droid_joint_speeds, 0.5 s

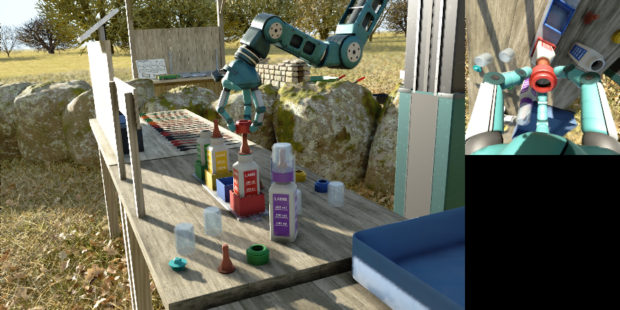R joints -12 31 82 -12 -75 -164, 600 89 1034, 0 0 -100, -100 9 0, 41, tips 0 -28 152, 26 15 151, -25 14 152. Torso joints 835. Base. Camera 1011 1094 1250, -34 -90 -26, -93 36 -5

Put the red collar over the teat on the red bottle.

[0.00, -0.06, -0.31, -0.03, 0.36, 0.08, 0.82, 0.000, 0.000, 0.000, 0.000, -0.002, 0.000, 0.000, 0.000, 0.000, 0.000, 0.000, 0.000, 0.000]
